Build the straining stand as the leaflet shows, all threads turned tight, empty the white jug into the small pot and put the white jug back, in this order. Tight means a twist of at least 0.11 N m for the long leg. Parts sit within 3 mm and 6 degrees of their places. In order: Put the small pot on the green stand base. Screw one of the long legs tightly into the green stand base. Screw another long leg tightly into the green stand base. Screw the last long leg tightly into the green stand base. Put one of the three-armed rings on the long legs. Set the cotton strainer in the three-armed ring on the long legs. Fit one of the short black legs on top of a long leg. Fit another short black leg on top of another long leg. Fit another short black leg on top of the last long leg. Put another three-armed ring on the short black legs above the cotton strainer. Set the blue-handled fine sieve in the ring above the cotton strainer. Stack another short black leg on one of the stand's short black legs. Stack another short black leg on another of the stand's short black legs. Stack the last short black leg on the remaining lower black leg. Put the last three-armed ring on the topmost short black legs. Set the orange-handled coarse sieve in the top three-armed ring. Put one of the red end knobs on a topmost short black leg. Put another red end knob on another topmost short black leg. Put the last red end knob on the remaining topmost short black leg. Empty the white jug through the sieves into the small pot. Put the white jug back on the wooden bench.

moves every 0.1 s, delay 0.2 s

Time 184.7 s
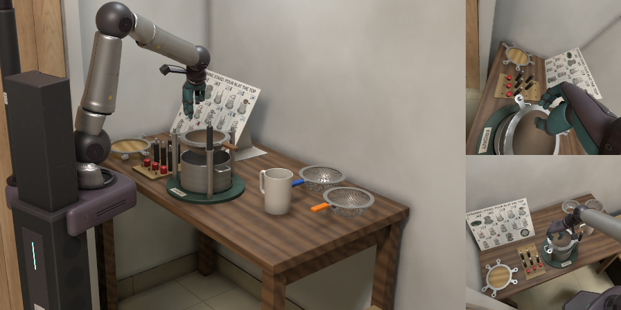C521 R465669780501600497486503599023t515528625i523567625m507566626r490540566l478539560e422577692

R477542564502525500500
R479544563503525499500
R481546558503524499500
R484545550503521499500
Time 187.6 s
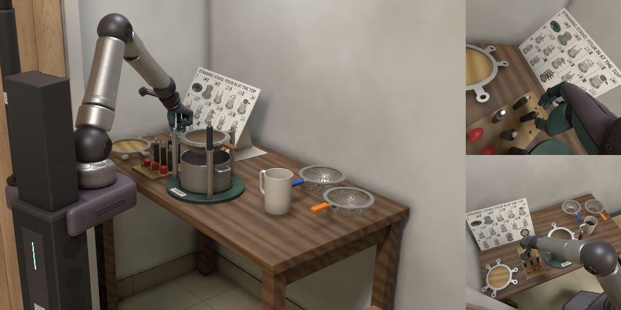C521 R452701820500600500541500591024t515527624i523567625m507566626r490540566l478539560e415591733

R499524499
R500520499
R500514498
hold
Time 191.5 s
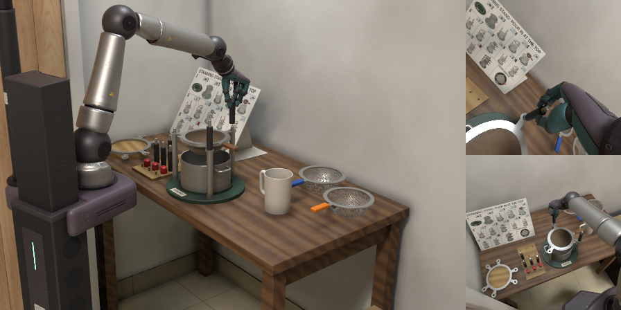C521 R501662789500600500564501577013t515533624i524562625m506560625r490543556l478541551e422582712

R499503498
R500503498502501499500
R500504498
R500507499
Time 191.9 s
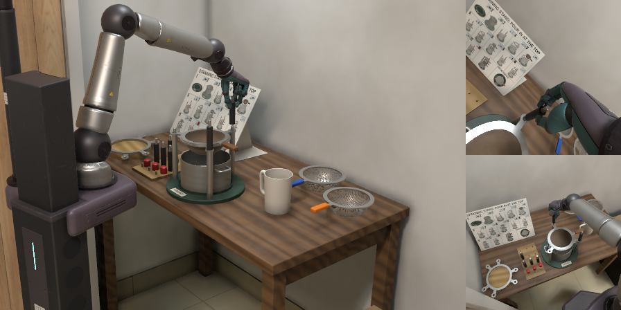C521 R501663789502600503563497577013t515533624i524562625m506560625r490543556l478541551e422581711

R499510499501500500500
R500511499
R500510499
R500508499
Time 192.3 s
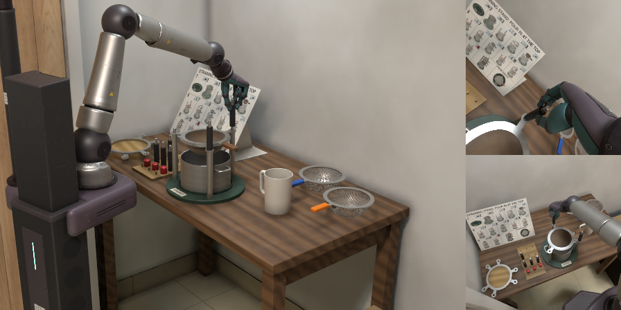C521 R501665789502600504564496577013t515533624i524562625m506560625r490543556l478541551e422581711

R499506499
hold
hold
hold
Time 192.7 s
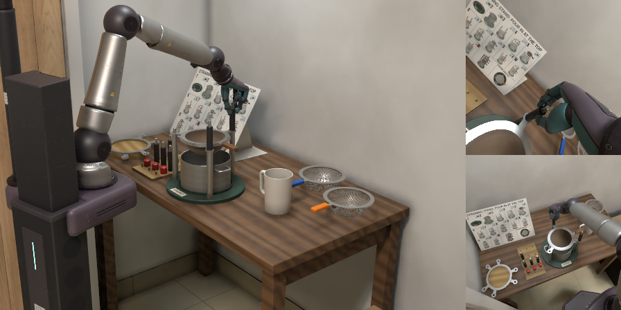C521 R501668789502600504564495577013t515533624i524562625m506560625r490543556l478541551e423582711

R500500499t500504499i500498499m500498499
Rt500499500i500499500m500499500
Rt500498500i500502500m500502500
Rt500496500i500505500m500504500
Rm500504500
Ri500502500m500505500r500499501l500499501
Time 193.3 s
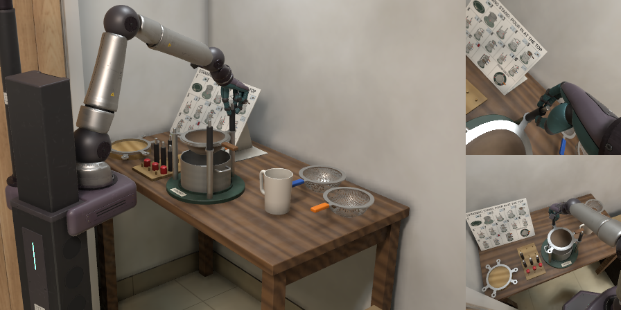C521 R501669789502600504564495577016t515531624i524563625m506561626r490543556l478541551e423582712

Rm500503500r500500503l501499504
Rt500499500r500498505l500499503
Rr500499503l501498503
Rr500500502l501498503
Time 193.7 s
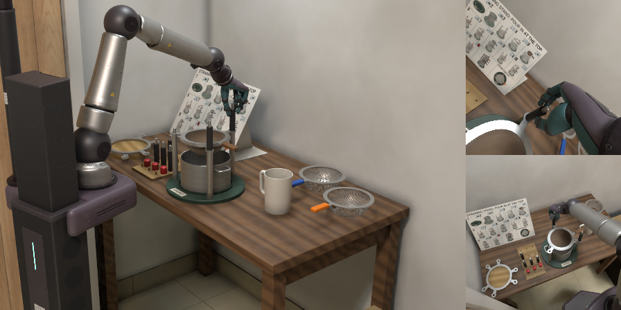C521 R501669789502600504564495577023t515528624i524566625m506566626r490542559l478540554e423582712

Rr500500502l501499503
hold
Rr500500502l500500502
Rr500500502
R500498499r500500502
R500495499l501501501
R499489499r500499501
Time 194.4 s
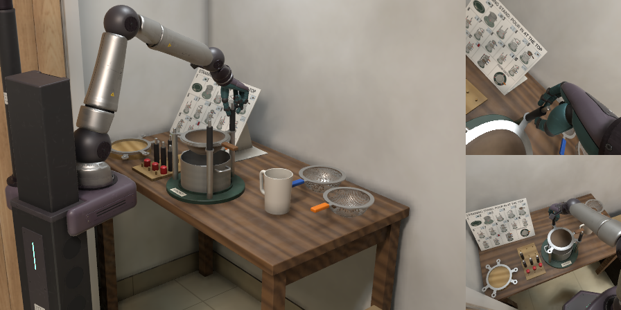C521 R501669789502600504564495577024t515528624i524566625m506566626r490541564l478538559e423582712

R496482501500499500500r500499501
R490477504
R478481510500497500500
R465491516499496500500
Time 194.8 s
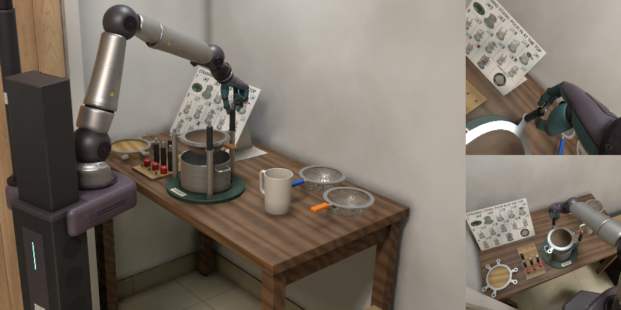C521 R501666789502600504564495577024t515528624i524566625m506566626r490541565l479539560e422581711

R452509521499494500500
R444523524499493500500
R439533523499493500500
R437538522499493501500
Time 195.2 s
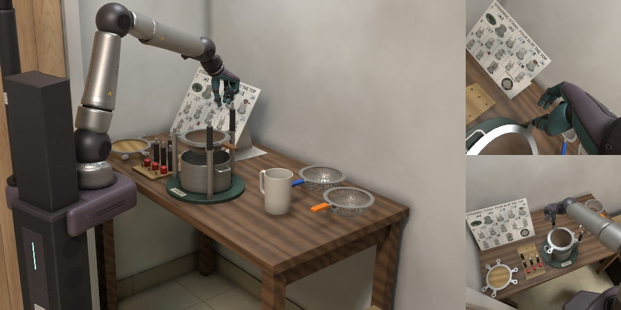C521 R491662794502600504561496579024t515528624i524566625m506566626r490540566l479539560e418580710

R437540520499493501500
R437541519499492501500
R438542517499492501500
R439544515499493500500
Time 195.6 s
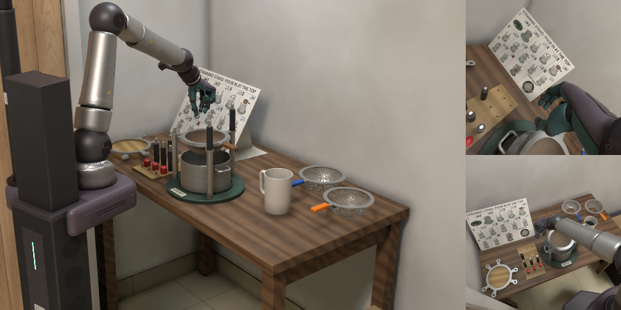C521 R470675802501600502554497584024t515528624i524566625m506566626r490540566l479539560e413580713

R444544512499493500500
R451542510499494501500
R464534507499495501500
R477525504
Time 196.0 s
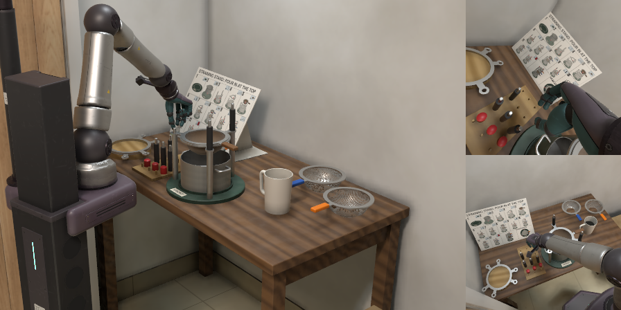C521 R450689808501600501546499589024t515528624i524566625m506566626r490540566l479539560e408583720

R488513501500498500500
hold
hold
hold
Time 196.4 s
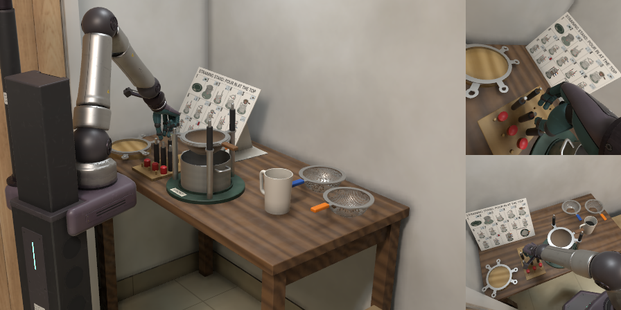C521 R440699810500600500542500591024t515528624i524566625m506566626r490540566l479539560e405586726

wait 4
R500502499
R500506499
R501513498
R501519498
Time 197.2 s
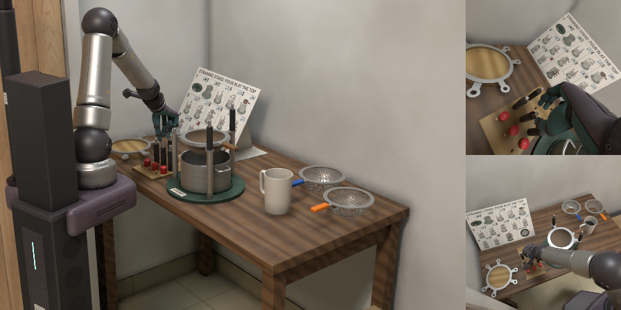C521 R440700811500600500542500591024t515528624i524566625m506566626r490540566l479539560e405586726

R501524498
R500525499
R500520499
R500514499
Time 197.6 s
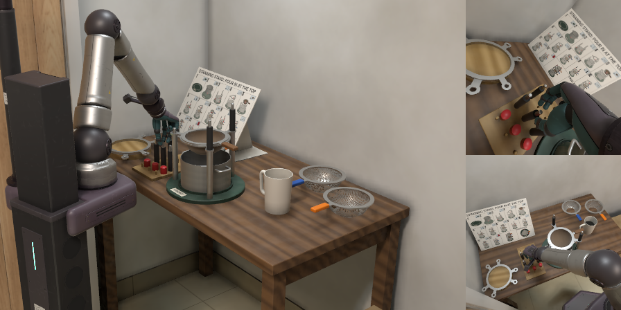C521 R440705810500600500542500591024t515528624i524566625m506566626r490540566l479539560e407588730

hold
hold
R500500498
hold
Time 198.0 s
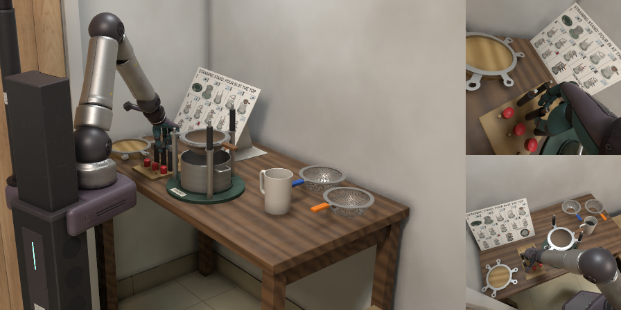C521 R440711810500600500542500591024t515528624i524566625m506566626r490540566l479539560e409591733

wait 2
Rt500504500i500496500m500494500
hold
Rt500504500i500496500
Rt500501500i500499500m500499499
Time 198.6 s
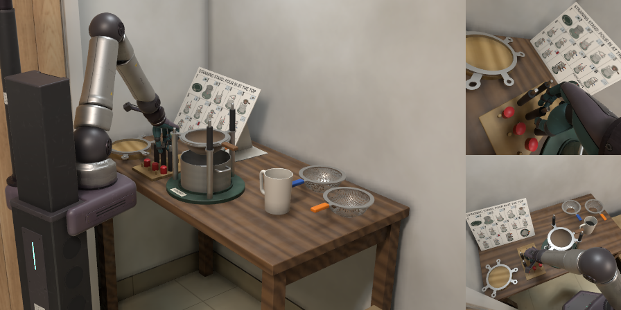C521 R440712810500600500542500591022t515528624i524565625m506565626r490540566l479539560e409591733

Rt500505499i499498500m500497499r500500499l500500499
Rt500504499i500499500m500498499r500500497l500500497
R500498499i500498499m500497499
R500495499t500504499r500500497l500500497
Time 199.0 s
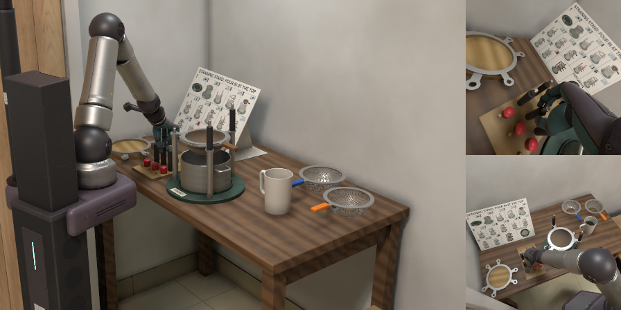C521 R440711810500600500542500591015t515531624i524562625m506561625r490540565l479539559e409591733

R500488499499499501500t501505499i499497499m500497499r500500497
R501479499498498501500l500501498
R501467498494494502500r500501498l501501498
R501455497490489504500t500506498m500497499r500501498e509485475
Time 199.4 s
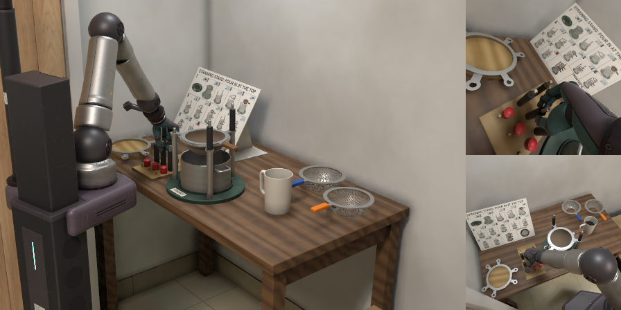C521 R440710810500600500541500591014t515532624i524562625m506560625r490540561l479539556e409590733

R501444494487483504500l500501498
R502436489486478504500t500507498i500497499r500501498
R503435480488475503500i500496499m500496499
R506437470492473502500t500508498r500501498l500501499
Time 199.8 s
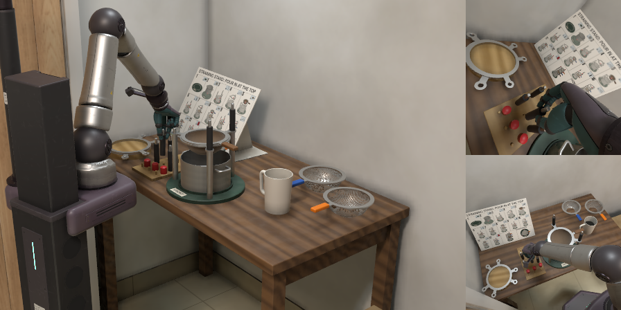C521 R440697809497599490531510594014t515532624i523562625m506560625r490541559l479541554e411585725

R511442460498473502500l500501499
R516448452505472501500l500500499
R521457449510473502500
R525466452514475503500
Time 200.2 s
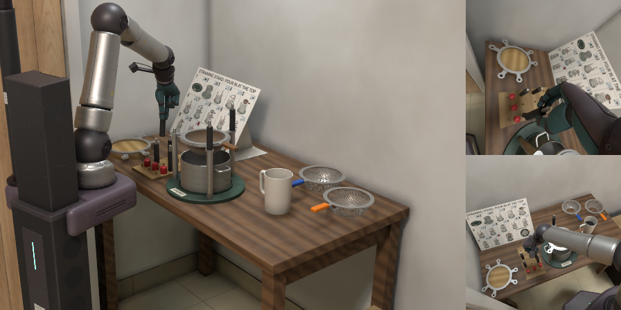C521 R442676801500598479502521598013t515533624i524561625m507560626r490542557l478542552e415580711

R525476461514480504500
R520486472512485504500
R513493483508490503500
R507497492
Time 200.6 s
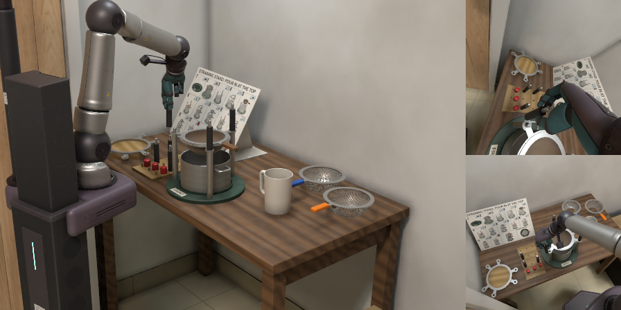C521 R449664786502600493473507596013t515533624i524561625m507560626r490542557l478541551e414576696

hold
hold
hold
R500501497501501499500t502507498r499501499
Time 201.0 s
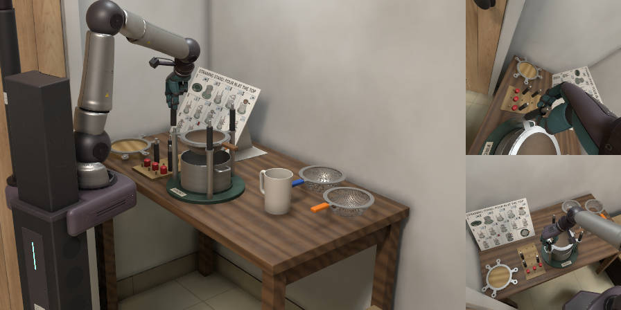C521 R453662782499600500465500594013t515533624i524561625m507560626r490542557l478541551e415576694

R500502497503501498500
R500502497504500498500
R500502497504500498500
R500504497
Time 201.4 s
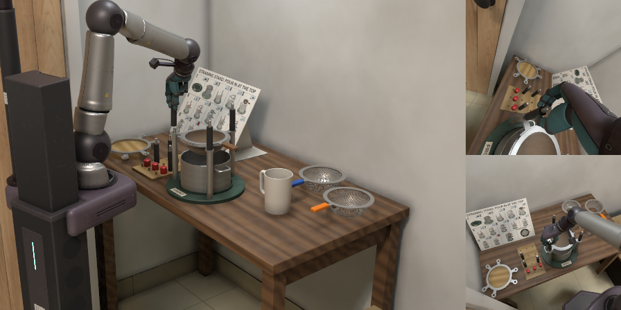C521 R453662782500600501465499594013t516533624i524561625m507560626r490543556l478541551e415576694

R500505498
R500507499
R500510499
R499511499
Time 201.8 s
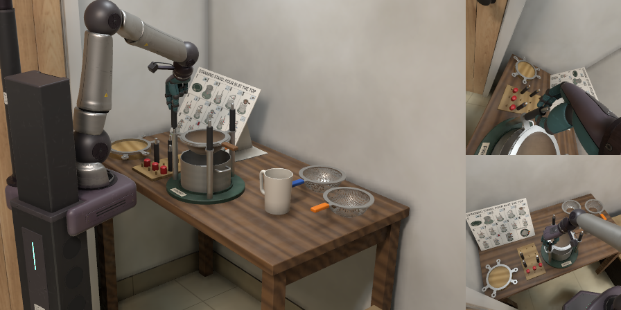C521 R453664781502600504465497594013t516532624i524562625m507560626r489543556l478541551e414575693

R500511498
R500508499
R500505499
hold
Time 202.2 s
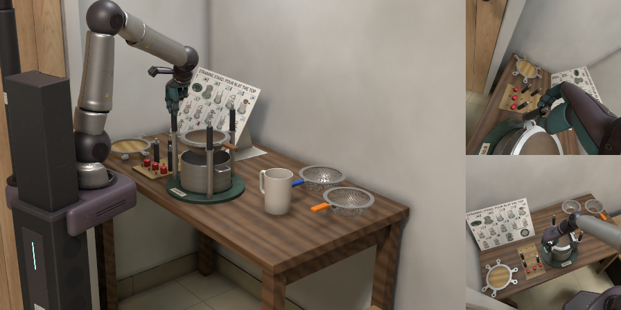C521 R453667782502600504465497594013t516532624i524562625m507560626r489543556l478541551e415576694

hold
hold
Rt500507498
Rt500505499i499497500
Rt500502500i500499500m500499500
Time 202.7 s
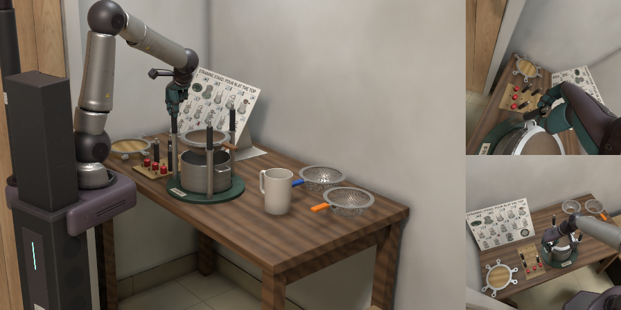C521 R453669782502600504465497594013t516533624i524562625m507560626r489543556l478541551e416576695

Rt500499500i500501500m500501500
Rt500497500i500503500m500503500
Rt500496500i500504500m500504500
hold
Rt500499500i500501500m500504500r500499501l500499501
Rr500500503l501499504
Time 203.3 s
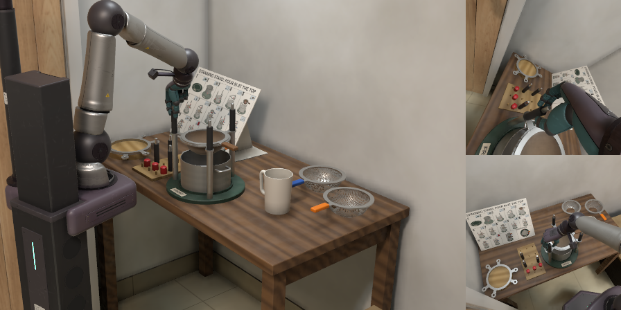C521 R453669782502600504465497594021t515529624i524565625m507563626r489543556l478541551e416576695

Rr500499504l501499503
Rt500499500i500501500r501497504l501498503
Rr500498505l501498503
Rr500499505l501499503
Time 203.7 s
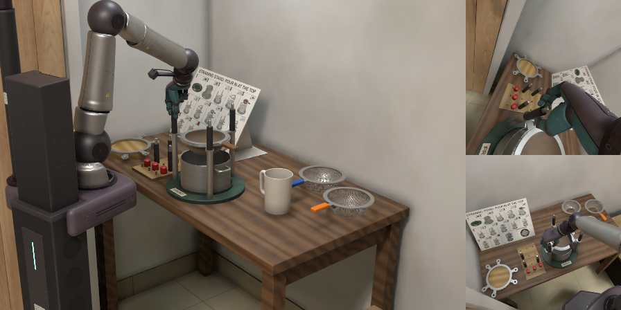C521 R453669782502600504465497594023t515528624i524565625m507567626r490542560l478540555e416576695

hold
Rr500500502l500500502
hold
R500497498t500488500i500512500m500512500r500500501
R500493498t500481500i500519500m500519500l500501501
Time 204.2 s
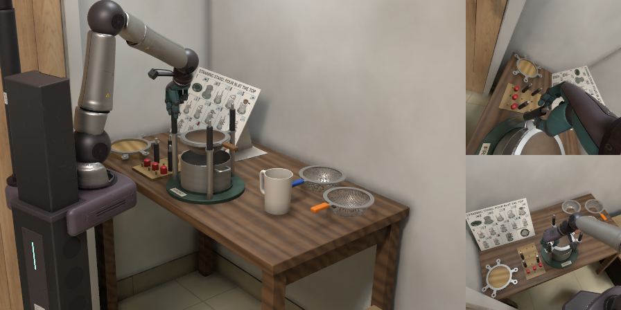C521 R453669782502600504465497594024t515527624i524566625m507567626r490540565l479538559e416576695

R498484500500501499500
R493473504498501499500
R484466513496503498500
R472465524493506498500
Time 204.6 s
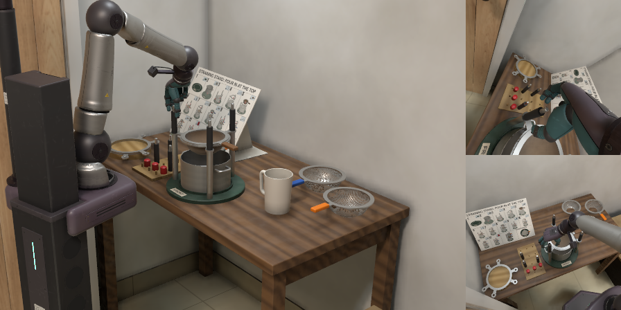C521 R453666782502600504466497594059t515510624i524584626m507584626r490540566l478539560e415576694

R459472535490510498500
R450482546489514498500
R445492553489517498500
R445500558490518499500
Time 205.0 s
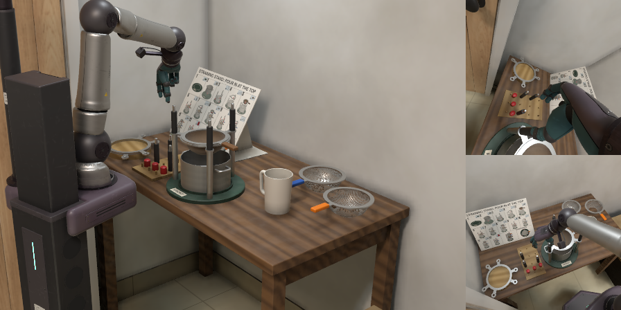C521 R443655790504600495473506596062t515508624i524585625m507586626r490540566l478539560e411575693

R447507560492519499500
R451514562494519500500e492517558
R455520562496519500500
R459525563499518501500
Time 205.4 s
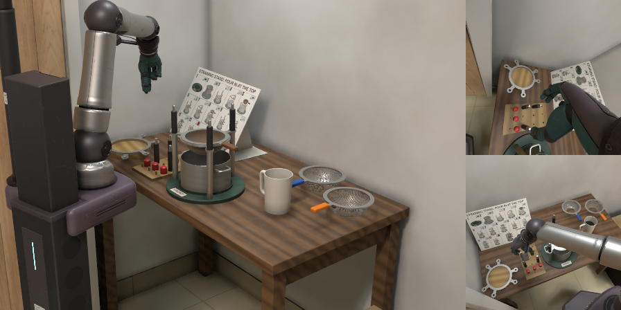C521 R425656810503598481493519598062t515508624i524585625m507586626r490540566l478539560e412578706

R464530562502518501500
R470535561505518501500
R476541560507518500500
R482545559509516499500
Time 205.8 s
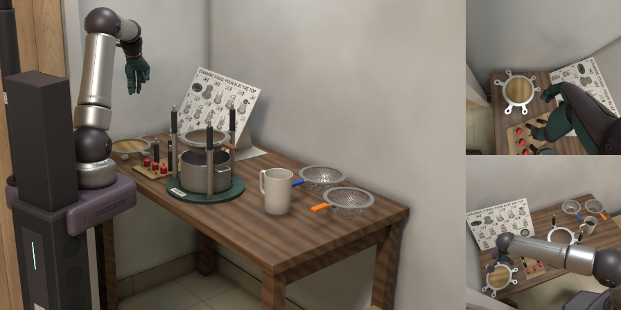C521 R411664831498598479514521597062t515508624i524585625m507586626r490540566l478539560e408586726

R488550557511514498500
R494554555513510497500
R501558551514507496500
R506561547515504495500
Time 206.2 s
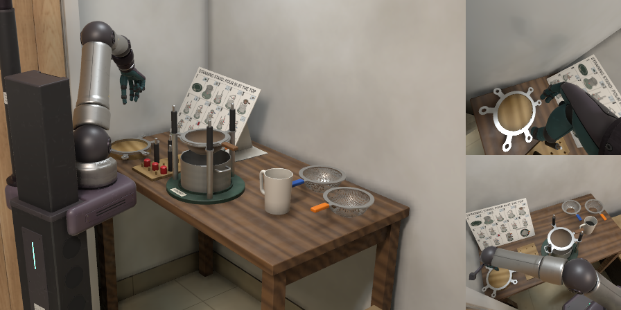C521 R405680852497599489531511594062t515508624i524585625m507586626r490540566l478539560e400599743

R511563540516502495500
R513562533516500495500
R513554523514500496500
R510542514511500497500
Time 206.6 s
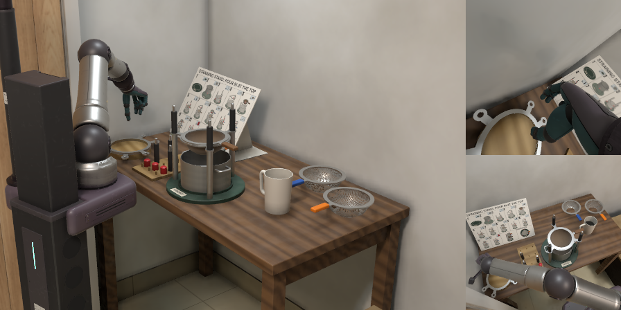C521 R407701869503600505536494593062t515508624i524585625m507586626r490540566l478539560e394614756

R508526507508500498500
R505513502
hold
hold
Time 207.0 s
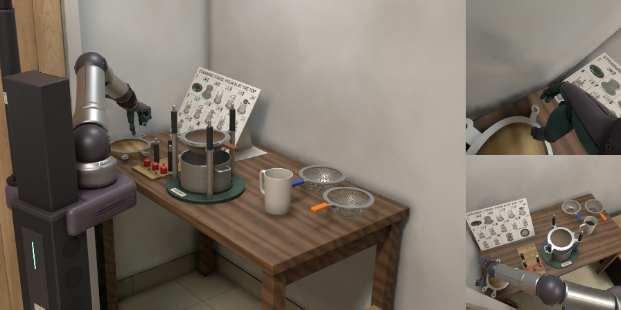C521 R410714875506598517535482592062t515508624i524585625m507586626r490540566l478539560e390626762

hold
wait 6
R501502500
R502506501
R504512503500500499500
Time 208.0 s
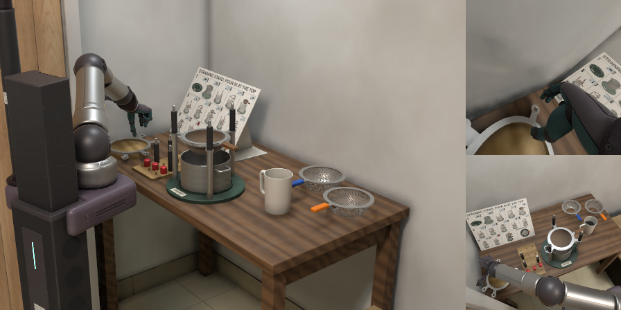C521 R410715875506598518535481592062t515508624i524585625m507586626r490540566l478539560e389627762

R505514505
R505511509
R506505513
R506501515
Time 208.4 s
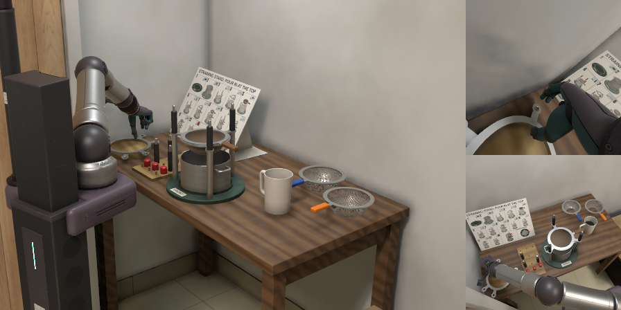C521 R411719876507598518535481592062t515508624i524585625m507586626r490540566l478539560e390630763

R507500516
R507500516
R506501516
R506500514
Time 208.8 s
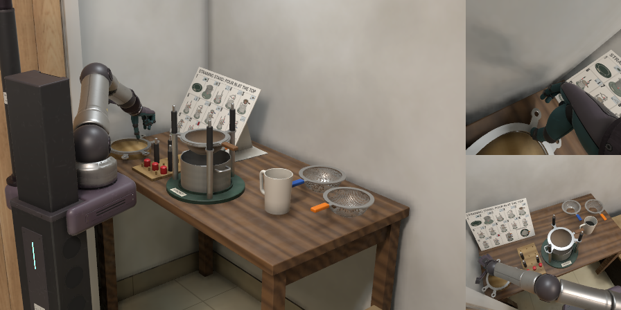C521 R413720881507598518535481592064t515506624i524585625m507586626r490540566l478539560e393636766

R504500510t500503501
hold
hold
Rt500503500
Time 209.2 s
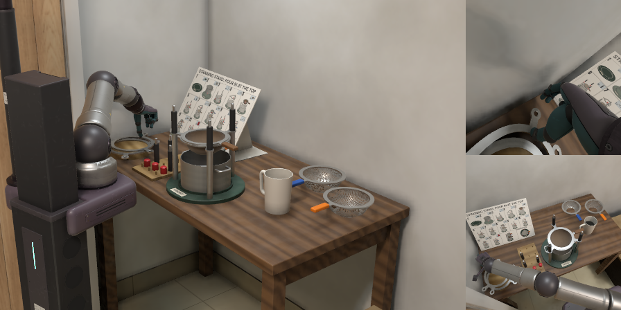C521 R415720886507598518535481592064t515507624i524585625m507586626r490540566l478539560e397643768

Rt500504500
hold
hold
hold
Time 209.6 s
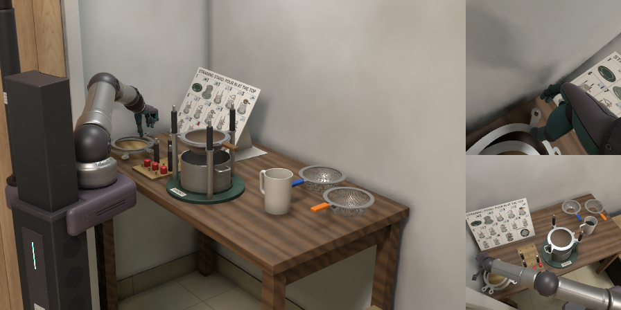C521 R415720887507598518535481592063t515508625i524585625m507586626r490540566l478539560e398644768

hold
R499500496t500503500
R497500493500499500500t500503499
R496501491t500502499
R495502490
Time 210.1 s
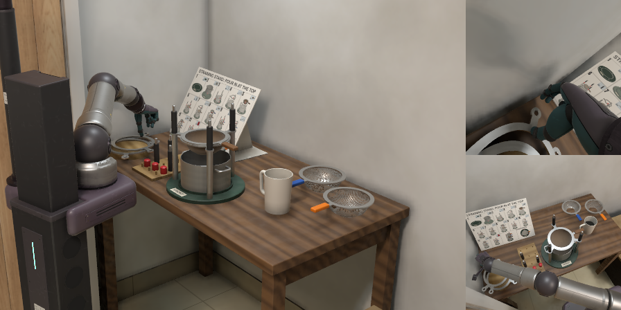C521 R415720887507598518535481592061t515509625i524585625m507586626r490540566l478539560e398644768

R497505493500499500500t500498500
R499508495t500498501
R500510498t500497501
R500510499t500498500
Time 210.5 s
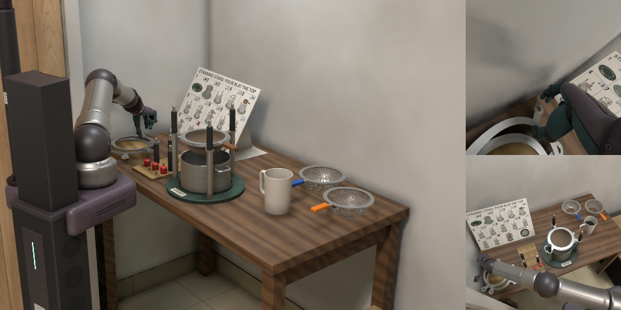C521 R414721884507598518534481592059t515511624i524585625m507586626r490540566l478539560e396640767

R500507499
hold
Rt500496500
hold
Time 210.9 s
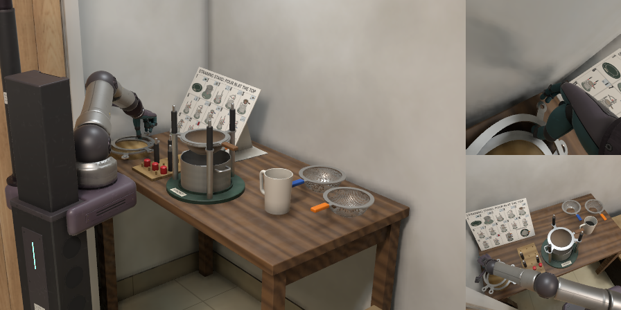C521 R414724884507598517533481592059t515511624i524585625m507586626r490540566l478539560e396643768

Rt500495500
Rt500494500
Rt500509500i500488500m500488500
Rt500510500
Rt500506500i500493500m500493500
Rt501506499i499499499m500499498r500500499l501500499
